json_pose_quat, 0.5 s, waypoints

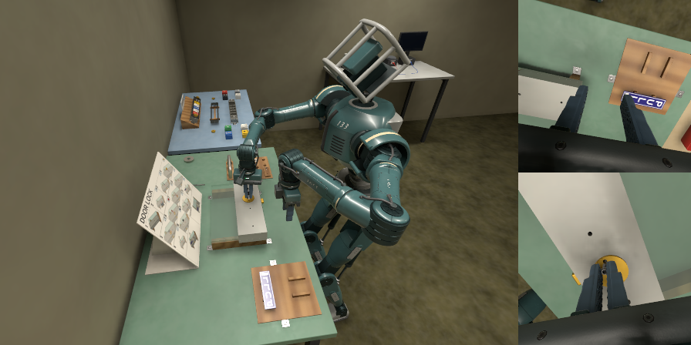R 466 24 123, 0 0 -100, 98 -22 0, 8. L 354 251 226, 0 0 -100, 0 100 0, 42. Base. Camera 531 906 887, -10 -80 -59, -99 14 -1
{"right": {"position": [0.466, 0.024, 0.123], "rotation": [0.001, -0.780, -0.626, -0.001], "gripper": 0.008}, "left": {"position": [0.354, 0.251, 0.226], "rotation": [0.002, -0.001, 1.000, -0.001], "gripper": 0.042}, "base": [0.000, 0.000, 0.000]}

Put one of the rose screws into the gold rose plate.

{"right": {"position": [0.467, 0.024, 0.115], "gripper": 0.000}}
